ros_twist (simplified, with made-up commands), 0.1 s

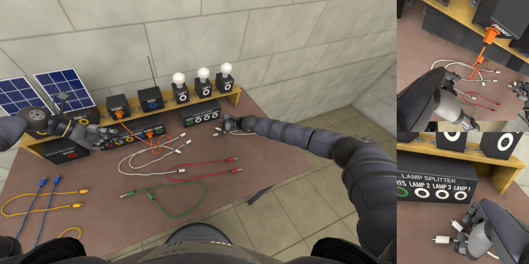R 634 -121 12, 1 42 -91, 100 -3 0, 11, tips 17 28 107, 18 65 108, 7 43 74, -10 41 66, -21 39 59. L 457 304 186, -1 -97 -26, -24 -25 94, 71, tips 15 12 123, 15 -104 124, 6 -44 74, -10 -40 66, -21 -39 60. Base. Head 0 53. Camera 125 0 655, 61 0 -80, 0 -100 0

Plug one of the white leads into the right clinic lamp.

right_twist: {linear: {x: 0.009, y: 0.012, z: -0.038}, angular: {x: 0.00, y: -0.03, z: 0.05}}
right_gripper: {position: 0.011}
right_thumb: {thumb_x: 0.000, thumb_y: 0.000, thumb_z: 0.000}
right_index: {index_x: 0.000, index_y: 0.000, index_z: 0.000}
right_middle: {middle_x: 0.000, middle_y: 0.000, middle_z: 0.000}
right_ring: {ring_x: 0.000, ring_y: 0.000, ring_z: 0.000}
right_little: {little_x: 0.000, little_y: 0.000, little_z: 0.000}
left_twist: {linear: {x: 0.000, y: 0.000, z: 0.000}, angular: {x: 0.00, y: 0.00, z: 0.00}}
left_gripper: {position: 0.071}
left_thumb: {thumb_x: 0.000, thumb_y: 0.000, thumb_z: 0.000}
left_index: {index_x: 0.000, index_y: 0.000, index_z: 0.000}
left_middle: {middle_x: 0.000, middle_y: 0.000, middle_z: 0.000}
left_ring: {ring_x: 0.000, ring_y: 0.000, ring_z: 0.000}
left_little: {little_x: 0.000, little_y: 0.000, little_z: 0.000}
cmd_vel: {linear: {x: 0.000, y: 0.000}, angular: {z: 0.00}}
head: {pan: 0.00, tilt: 0.00}
